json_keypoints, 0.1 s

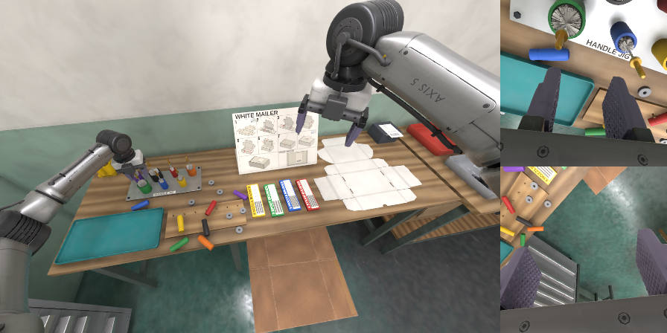R 582 19 491, 0 0 -100, 0 -100 0, 94. L 451 635 158, 0 1 -100, 71 -71 -1, 43. Camera 230 33 740, 59 27 -76, 42 -91 0
{"right": {"points": [581.9, 18.8, 611.2, 581.8, 76.0, 491.3, 581.8, -38.0, 491.1]}, "left": {"points": [451.0, 634.2, 278.1, 473.5, 613.0, 157.9, 428.8, 657.9, 158.3]}}

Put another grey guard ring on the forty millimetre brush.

{"right": {"points": [581.9, 18.9, 611.2, 581.9, 76.0, 491.2, 581.9, -38.0, 491.1]}, "left": {"points": [446.3, 578.0, 260.1, 465.7, 553.2, 140.1, 426.4, 602.8, 140.1]}}
